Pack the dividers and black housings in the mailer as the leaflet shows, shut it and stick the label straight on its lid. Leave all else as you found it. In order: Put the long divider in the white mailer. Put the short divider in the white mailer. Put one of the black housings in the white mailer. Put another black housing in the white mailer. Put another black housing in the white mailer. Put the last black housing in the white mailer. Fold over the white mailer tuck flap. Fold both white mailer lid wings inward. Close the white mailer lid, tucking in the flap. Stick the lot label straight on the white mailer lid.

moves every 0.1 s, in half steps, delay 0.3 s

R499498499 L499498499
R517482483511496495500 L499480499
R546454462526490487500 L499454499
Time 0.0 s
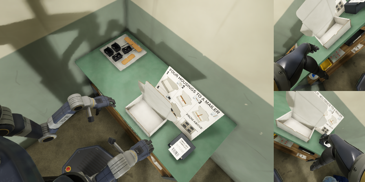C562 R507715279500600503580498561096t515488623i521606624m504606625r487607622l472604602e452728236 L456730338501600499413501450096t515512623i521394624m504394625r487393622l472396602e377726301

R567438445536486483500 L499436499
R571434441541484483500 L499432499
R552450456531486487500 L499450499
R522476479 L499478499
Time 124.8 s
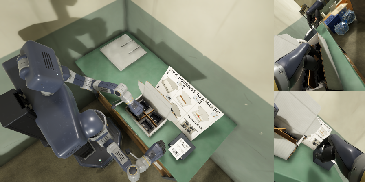C562 R540747291551573545555432548005t515532624i516562626m507543574r490540566l478539559e452757301 L508761338524597490433524570001t515465624i516443625m507455563r490457556l478459551e416748394

Li499498500m500500502r500501501l500501501
Lt500501500r501503503l500501504
Li499498500m500501507r500502506l500501503
L497498503i500499500m500501504l501501506
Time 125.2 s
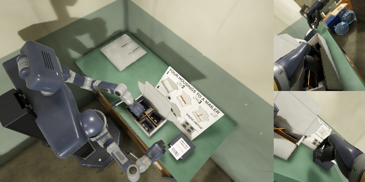C562 R540747291551573545555432548005t515532624i516562626m507543574r490540566l478539559e452757301 L508761338524597490433524570004t515467624i516441625m507455563r490457556l478459551e416748394

L497486503m500501507r500500503l501501504
L496466501m499500505r500500502l501501504
L497444500m499500505r500500502
L497426500r500500502
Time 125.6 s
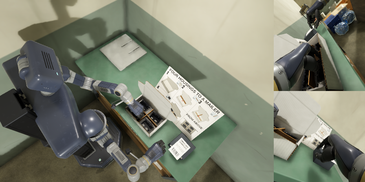C562 R540747291551573545555432548005t515532624i516562626m507543574r490540566l478539559e452757301 L508761339524597490433524570005t515468624i515438625m507456568r490460562l478460557e416748395

L497424500m500500501r500500502
L497436500r500500502
L497458500
L497482500
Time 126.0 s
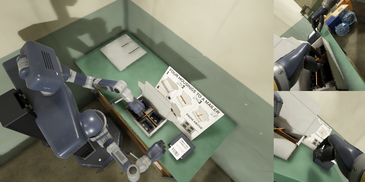C562 R540747291551573545555432548005t515532624i516562626m507543574r490540566l478539559e452757301 L508748339524596490433524570005t515468624i516438625m506457574r490460564l479461559e423744396

L497496500
hold
hold
L511512497506500506500
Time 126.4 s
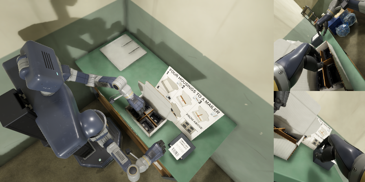C562 R540747291551573545555432548005t515532624i516562626m507543574r490540566l478539559e452757301 L508741339524597490433524570005t515468624i516438625m506457574r490460566l479461560e426742397

L528528495514500512500
L546542490521500516500
L550548489524500519500
L534544492517500515500
L513536496
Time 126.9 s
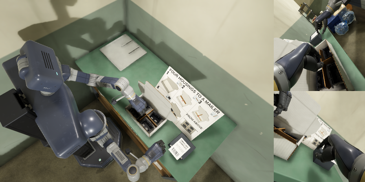C562 R540747291551573545555432548005t515532624i516562626m507543574r490540566l478539559e452757301 L512745338518598497431515571005t515468624i516438625m506457574r490460566l479461560e433737395

L500528500
L496522501
L496512504
L494504506
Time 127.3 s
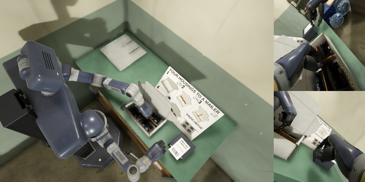C562 R540747291551573545555432548005t515532624i516562626m507543574r490540566l478539559e452757301 L519755337509599507431501572005t515468624i516438625m506457574r490460566l479461560e437734393

L491500505
L490498507
L493498507
L496498504
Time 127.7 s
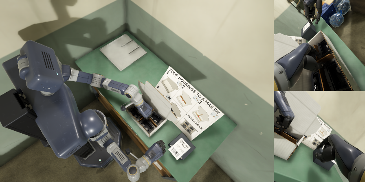C562 R540747291551573545555432548005t515532624i516562626m507543574r490540566l478539559e452757301 L518757338510599507431502572005t515468624i516438625m506457574r490460566l479461560e436735393

L497494500
L499484499
L500454497
L499430499
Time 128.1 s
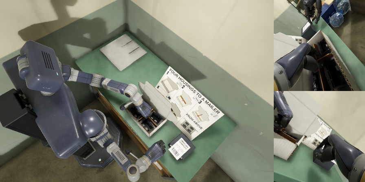C562 R540747291551573545555432548005t515532624i516562626m507543574r490540566l478539559e452757301 L517757339510599507431502572005t515468624i516438625m506457574r490460566l479461560e435735394

L497430500
L497446500
L499470499
hold
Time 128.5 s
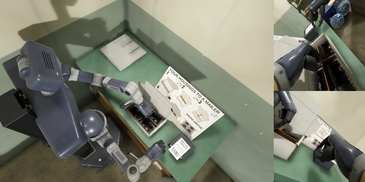C562 R540747291551573545555432548005t515532624i516562626m507543574r490540566l478539559e452757301 L517746339510599507431502572005t515468624i516438625m506457574r490460566l479461560e440731394

hold
hold
L496498501
R497490500e501492499 L496492501e503488506
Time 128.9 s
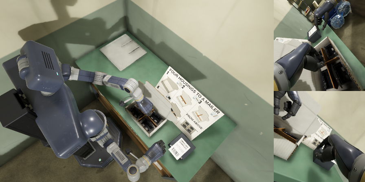C562 R540747291551573545555432548005t515532624i516562626m507543574r490540566l478539559e452757301 L517741339510599507431502572005t515468624i516438625m506457574r490460566l479461560e441729394

R497478500e501480499 L497480500e503474506
R497466500e500466500 L497466500e503464500
R497456500e501460499 L497454500e504456499
R497446500e504460496 L497444500e507452499
R497450500e503460497 L497450500e504454499
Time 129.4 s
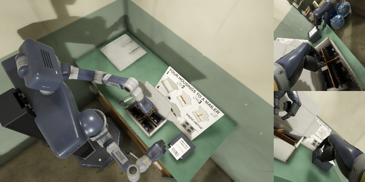C562 R540742291551573545555432548005t515532624i516562626m507543574r490540566l478539559e452753301 L517737339509599507431502572005t515468624i516438625m506457574r490460566l479461560e442724395

R497458500e500458500 L497460500e501458499
R497458500e500458500 L497460500e501458499
R496458501e500460500 L496458501e501458499
R496458501e500460500 L496458501e501460499
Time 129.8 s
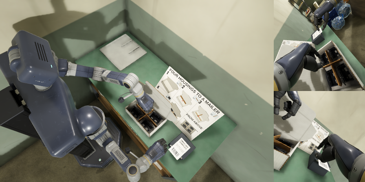C562 R540732291551573545555432548005t515532624i516562626m507543574r490540566l478539559e452744300 L517726338510599507431502572005t515468624i516438625m506457574r490460566l479461560e442714395

R497458500e501460499 L497460500e501458499
R497458500e501460499 L497460500e501458499
R497460500e500460500 L497460500e501458499
R499460501e500460500 L497460500e501458499
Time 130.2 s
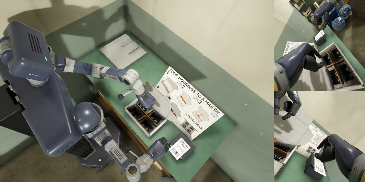C562 R540723291551573545555432548005t515532624i516562626m507543574r490540566l478539559e452735300 L517717339510599507431502572005t515468624i516438625m506457574r490460566l479461560e442705394

R499466501e499460501 L497464500e500462500
R497476500e496464504 L496476501e497470500
hold
L499498501500500500500
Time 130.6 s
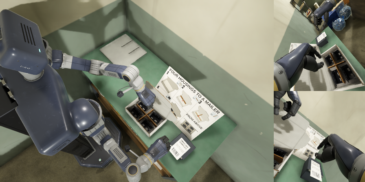C562 R540714291551573545555432548005t515532624i516562626m507543574r490540566l478539559e452726301 L517709338510599507431502572005t515468624i516438625m506457574r490460566l479461560e442696394

hold
hold
hold
B499499500
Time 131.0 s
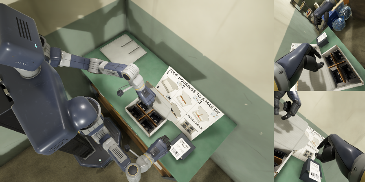C562 R540713291551573545555432548005t515532624i516562626m507543574r490540566l478539559e452723301 L517708339509599507431502572005t515468624i516438625m506457574r490460566l479461560e442695395

B496495500
B491486500
B484477500
B478468500
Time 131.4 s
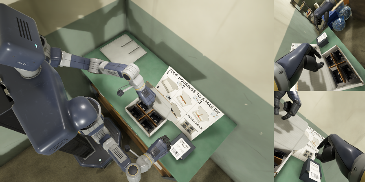C562 R540713290551573545555432549005t515532624i516562626m507543574r490540566l478539559e452723300 L517708338509599507431502572005t515468624i516438625m506457574r490460566l479461560e442695393

B472461500
B468455500
B466451500
B464449500
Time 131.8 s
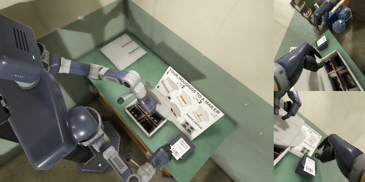C562 R542713274551573545555432548005t515532624i516562626m507543574r490540566l478539559e454723284 L519708322509599506431502572005t515468624i516438625m506457574r490460566l479461560e443695377

B463448500
B464448500
B465450501
L496498501 B468455501
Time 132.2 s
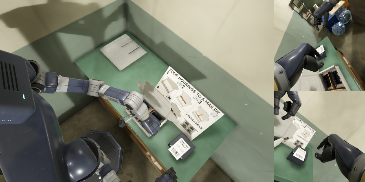C562 R545713246551573545555432548005t515532624i516562626m507543574r490540566l478539559e457723256 L522708294509599507431502572005t515468624i516438625m506457574r490460566l479461560e446695350

B472460500
B477467499
B482475500
B488484500
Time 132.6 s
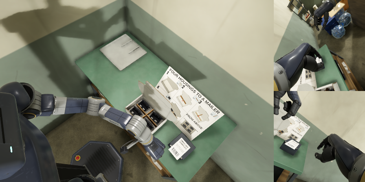C562 R548713221551573545555432548005t515532624i516562626m507543574r490540566l478539559e459723232 L525708269509599507431501572005t515468624i516438625m506457574r490460566l479461560e449695325

B495492500
hold
hold
hold
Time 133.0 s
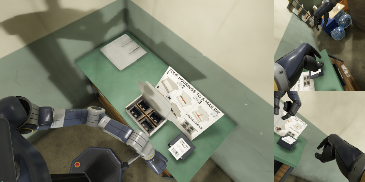C562 R549713211551573545555432548005t515532624i516562626m507543574r490540566l478539559e460723222 L526707259509599507431501572005t515468624i516438625m506457574r490460566l479461560e450695316

hold
hold
hold
hold
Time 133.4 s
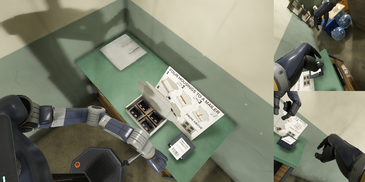C562 R549713212551573545555432549005t515532624i516562626m507543574r490540566l478539559e461723222 L526708260509599507430502572005t515468624i516438625m506457574r490460566l479461560e450695316

hold
hold
hold
Rt509503500i499506501m499500502
